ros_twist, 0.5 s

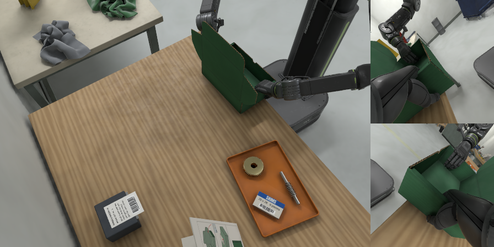R 491 -49 796, 2 -17 -99, -4 98 -17, 5, tips 12 36 102, 17 52 104, 3 54 103, -10 53 101, -23 55 91. L 433 208 799, 3 -7 -100, -10 99 -7, 13, tips 14 -31 104, 17 -56 104, 3 -57 105, -11 -54 102, -23 -56 92. Base. Camera 1035 694 1872, -21 -45 -87, -85 52 -6

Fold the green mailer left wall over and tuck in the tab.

right_twist: {linear: {x: 0.032, y: -0.035, z: 0.043}, angular: {x: 0.01, y: 0.00, z: -0.04}}
right_gripper: {position: 0.000}
right_thumb: {thumb_x: -0.001, thumb_y: -0.007, thumb_z: 0.005}
right_index: {index_x: 0.000, index_y: 0.002, index_z: 0.001}
right_middle: {middle_x: 0.002, middle_y: 0.004, middle_z: 0.002}
right_ring: {ring_x: 0.000, ring_y: 0.000, ring_z: 0.000}
right_little: {little_x: 0.000, little_y: 0.000, little_z: 0.000}
left_twist: {linear: {x: 0.043, y: -0.035, z: 0.052}, angular: {x: 0.00, y: -0.03, z: -0.03}}
left_gripper: {position: 0.000}
left_thumb: {thumb_x: 0.004, thumb_y: -0.024, thumb_z: -0.013}
left_index: {index_x: 0.000, index_y: 0.012, index_z: -0.004}
left_middle: {middle_x: 0.000, middle_y: 0.006, middle_z: -0.004}
left_ring: {ring_x: 0.000, ring_y: 0.000, ring_z: 0.000}
left_little: {little_x: -0.001, little_y: 0.002, little_z: 0.000}
cmd_vel: {linear: {x: 0.000, y: 0.000}, angular: {z: 0.000}}
